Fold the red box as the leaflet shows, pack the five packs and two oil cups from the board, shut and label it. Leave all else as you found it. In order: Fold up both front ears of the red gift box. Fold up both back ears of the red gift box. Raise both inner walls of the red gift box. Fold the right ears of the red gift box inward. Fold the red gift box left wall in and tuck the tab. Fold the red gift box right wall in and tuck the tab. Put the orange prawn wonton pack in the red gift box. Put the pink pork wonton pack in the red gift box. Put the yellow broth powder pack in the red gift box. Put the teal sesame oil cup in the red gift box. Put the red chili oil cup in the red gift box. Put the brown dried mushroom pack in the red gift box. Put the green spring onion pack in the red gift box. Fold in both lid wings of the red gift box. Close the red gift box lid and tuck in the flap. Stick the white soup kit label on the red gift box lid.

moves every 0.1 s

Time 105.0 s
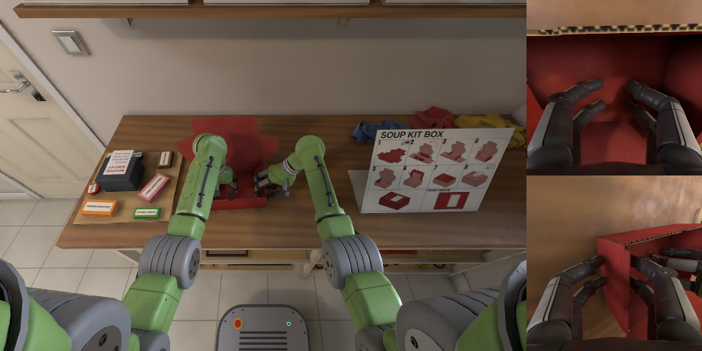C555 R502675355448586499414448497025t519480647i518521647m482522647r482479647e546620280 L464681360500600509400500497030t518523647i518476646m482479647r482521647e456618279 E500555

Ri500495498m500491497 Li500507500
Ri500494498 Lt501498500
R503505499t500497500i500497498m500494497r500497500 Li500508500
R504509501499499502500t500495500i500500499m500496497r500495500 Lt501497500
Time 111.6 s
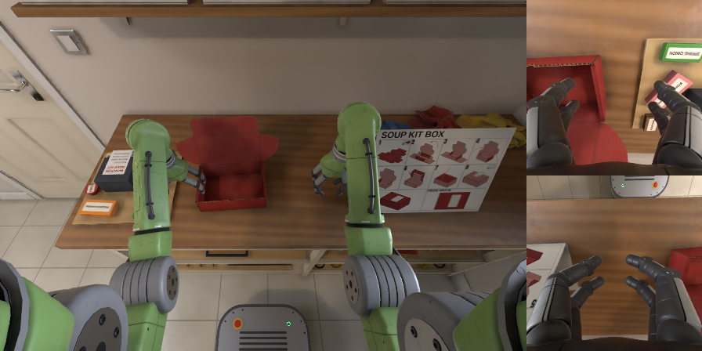C555 R550643338500600500400500498032t518476646i518524647m482524647r482476647e551607266 L433655345500599512400500499116t518566647i518434647m482435647r482565647e448614265 E500555

L439505486504501500500i500497500
L439504486504501501500t500501500m500499500r500501500
L439502487504501501500t500499500
L439500487505501501500
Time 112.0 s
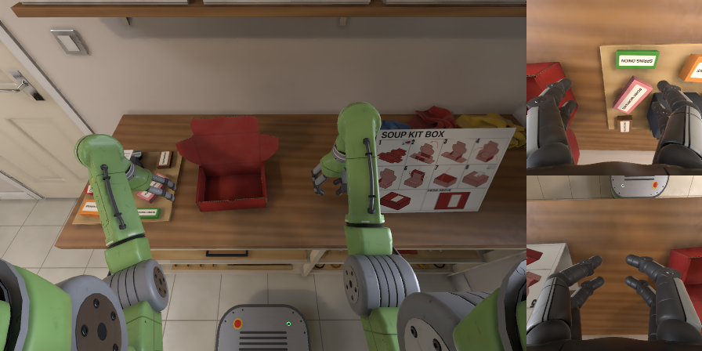C555 R550643338500600500400500498032t518476646i518524647m482524647r482476647e551607266 L408657340501598517400501501122t518569647i518431647m482432646r482569647e441617263 E500555

L439499486505501501500
L438499486504501501500
L438500486504501501500
L439500487504501501500
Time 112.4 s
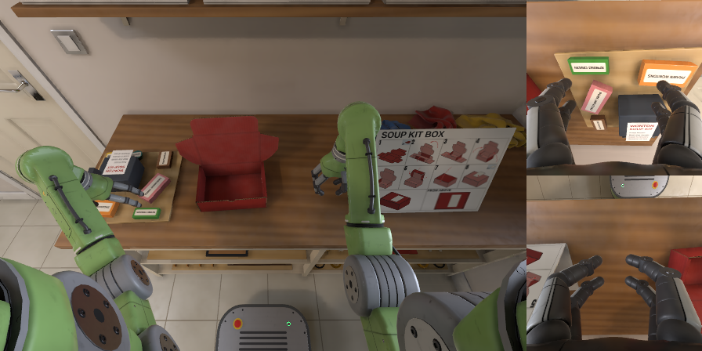C555 R550643338500600500400500498032t518476646i518524647m482524647r482476647e551607266 L383657334501597523400501502121t518568647i518431647m482432647r482569647e432617265 E500555

L442499487504501501500
L446498488504500501500
L459498491503500501500
L473498494502500501500
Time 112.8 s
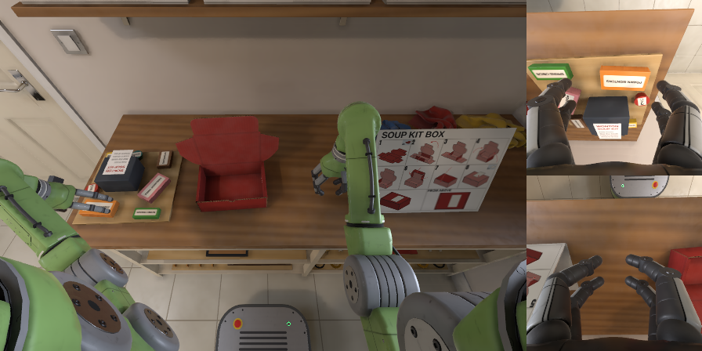C555 R550643338501600500400501498032t518476646i518524647m482524647r482476647e551607266 L363658330502596528400501503121t518568647i518431647m482432647r482569647e420615267 E500555

L487498497
L496498498501500501500
hold
hold
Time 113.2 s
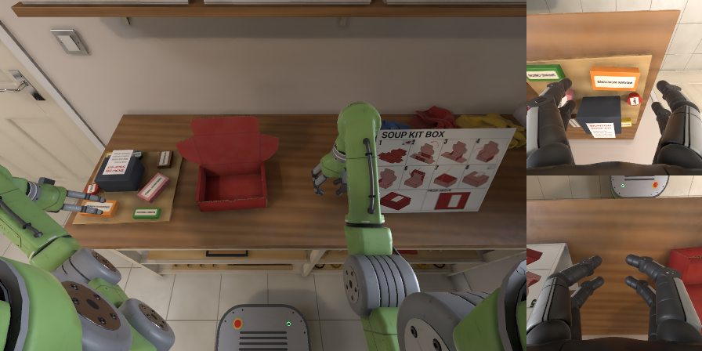C555 R550643338501600500400501498032t518476646i518524647m482524647r482476647e551607266 L357657329502596529400501504121t518568647i518431647m482432647r482569647e418615267 E500555

hold
hold
L502499500
L502499501
hold
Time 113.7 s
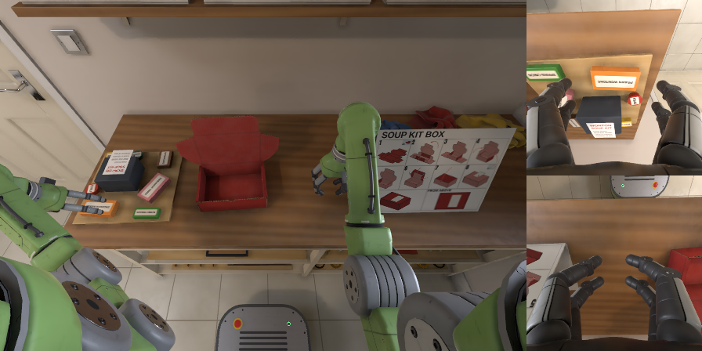C555 R550643338501600500400501498032t518476646i518524647m482524647r482476647e551607266 L358657329501596529400500504121t518568647i518431647m482432647r482569647e418615267 E500555

hold
hold
L501507502e501498501
L501517505
